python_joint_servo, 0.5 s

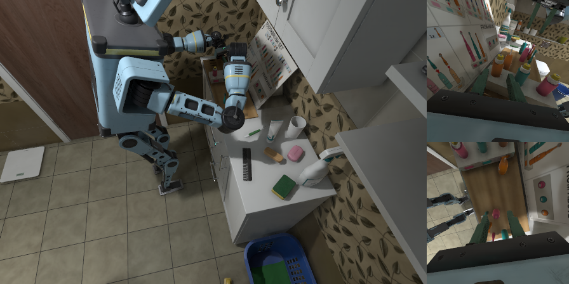R joints 80 32 -56 107 -109 101 -13, 477 -119 160, 11 19 -98, 97 -22 6, 40. L joints 55 17 -21 59 -77 78 -87, 576 103 69, 7 -98 -21, -100 -7 -1, 40. Torso joints 474. Base. Camera 11 -904 974, 23 50 -84, 92 -39 1
right.servo_j([1.388, 0.553, -0.980, 1.874, -1.910, 1.758, -0.227])
right.gripper.move(0.040)
left.servo_j([0.954, 0.291, -0.367, 1.022, -1.344, 1.359, -1.518])
left.gripper.move(0.040)
torso.move(0.474)
base.move(0.000, 0.000, 0.000)

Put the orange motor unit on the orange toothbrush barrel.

right.servo_j([1.583, 0.132, -1.197, 1.262, -1.964, 1.748, -0.539])
left.servo_j([0.953, 0.290, -0.368, 1.023, -1.344, 1.358, -1.518])
